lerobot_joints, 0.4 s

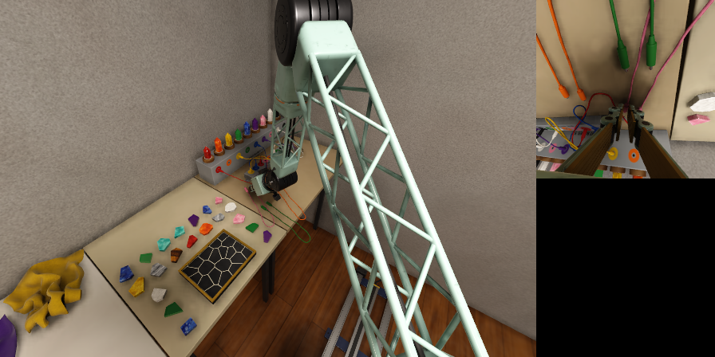R joints -12 52 119 160 37 4, 886 247 31, 63 33 -70, -47 88 0, 11. Torso joints 155. Base. Head -2 40. Camera 65 207 774, 77 -3 -64, -4 -100 0
{"j1.pos": -11.7, "j2.pos": 52.1, "j3.pos": 118.9, "j4.pos": 160.4, "j5.pos": 36.6, "j6.pos": 4.0, "grip.pos": 6, "t1.pos": 155.0, "forward.pos": 0.0, "left.pos": 0.0, "turn_left.pos": 0.0, "pan.pos": -2.1, "tilt.pos": 39.9}

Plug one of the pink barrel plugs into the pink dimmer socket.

{"j1.pos": -10.2, "j2.pos": 46.9, "j3.pos": 124.5, "j4.pos": 156.9, "j5.pos": 37.9, "j6.pos": -1.8, "grip.pos": 0, "t1.pos": 155.1, "forward.pos": 0.1, "left.pos": 0.1, "turn_left.pos": 0.0, "pan.pos": -2.0, "tilt.pos": 39.9}
